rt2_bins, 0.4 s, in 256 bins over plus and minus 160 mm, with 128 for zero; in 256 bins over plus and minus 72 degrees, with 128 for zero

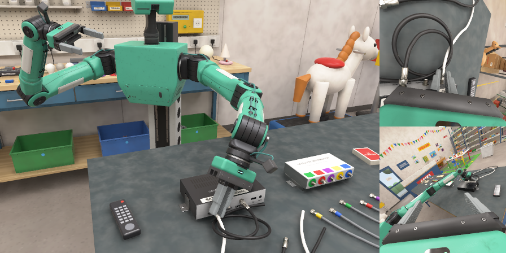R 565 -11 377, 4 98 -19, 95 -10 -31, 110. L 866 483 39, 54 -25 -80, 49 -68 55, 12. Camera 1405 549 492, -89 -23 -40, -25 97 1

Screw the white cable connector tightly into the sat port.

0 128 128 128 128 128 128 0 128 127 129 138 132 129 196
